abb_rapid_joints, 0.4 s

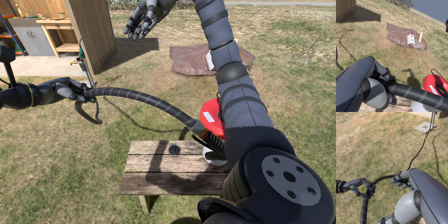R joints 93 56 -32 77 -81 105 -124, 515 -328 1261, -11 75 -65, 97 -6 -24, 85, tips 15 -3 124, 21 97 125, 4 97 125, -12 98 121, -28 97 106. L joints 67 2 -39 80 74 -67 48, 559 -165 1090, -40 -75 -53, -88 48 0, 1, tips 5 -33 122, 21 -48 123, 3 -49 125, -12 -65 121, -22 -88 107. Torso joints 614. Head -45 39. Camera 115 -62 1337, 55 -55 -63, -70 -71 0
T_ROB_R: MoveAbsJ [92.9,55.7,-31.6,77.3,-80.9,105.2,-124.4], vmax, fine, tool0;
T_ROB_R: g_MoveTo 84.8;
T_ROB_R: Set_thumb [14.7,-3.0,124.4];
T_ROB_R: Set_index [21.3,96.7,125.5];
T_ROB_R: Set_middle [3.8,96.9,125.0];
T_ROB_R: Set_ring [-12.5,97.6,121.4];
T_ROB_R: Set_little [-27.7,97.3,106.0];
T_ROB_L: MoveAbsJ [66.7,2.4,-39.1,80.2,73.9,-67.5,48.2], vmax, fine, tool0;
T_ROB_L: g_MoveTo 0.5;
T_ROB_L: Set_thumb [5.2,-33.2,122.2];
T_ROB_L: Set_index [20.7,-48.0,123.2];
T_ROB_L: Set_middle [3.1,-49.4,124.6];
T_ROB_L: Set_ring [-11.9,-64.7,121.5];
T_ROB_L: Set_little [-22.2,-88.5,106.5];
Set_torso [614.2];
Set_head [-44.8,39.0];

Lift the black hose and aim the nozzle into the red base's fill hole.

T_ROB_R: MoveAbsJ [86.4,62.5,-23.5,77.4,-73.6,96.2,-117.3], vmax, fine, tool0;
T_ROB_R: g_MoveTo 84.4;
T_ROB_R: Set_thumb [14.8,-3.0,124.5];
T_ROB_R: Set_index [21.2,96.9,125.4];
T_ROB_R: Set_middle [3.9,97.1,125.0];
T_ROB_R: Set_ring [-12.4,97.9,121.4];
T_ROB_R: Set_little [-27.7,98.2,105.9];
T_ROB_L: MoveAbsJ [68.6,2.0,-40.1,82.5,70.4,-69.4,59.3], vmax, fine, tool0;
T_ROB_L: g_MoveTo 0.0;
T_ROB_L: Set_thumb [21.1,-79.8,97.7];
T_ROB_L: Set_index [19.4,-28.7,112.9];
T_ROB_L: Set_middle [5.2,-35.8,117.4];
T_ROB_L: Set_ring [-12.1,-57.9,119.4];
T_ROB_L: Set_little [-27.6,-79.0,109.4];
